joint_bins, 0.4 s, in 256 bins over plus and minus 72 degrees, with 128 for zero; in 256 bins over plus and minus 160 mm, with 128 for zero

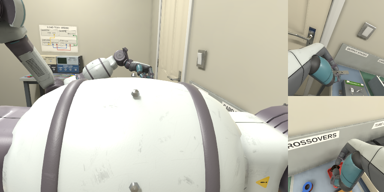R joints 56 49 -40 57 62 -51 45, 855 -582 102, 19 44 -88, 78 -61 -14, 6, tips 24 37 133, 27 71 136, 9 56 78. L joints 23 21 12 101 57 -70 30, 714 303 182, 21 -79 -58, -97 -26 1, 1, tips 21 -42 153, 24 -70 155, 8 -56 78. Torso joints 568. Base. Camera 531 -760 407, 14 95 -28, 99 -14 4

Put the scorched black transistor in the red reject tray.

129 127 127 126 127 127 127 0 128 128 128 128 128 128 128 128 128 128 128 128 128 128 128 128 0 128 128 128 128 128 128 128 128 128 128 128 128 128
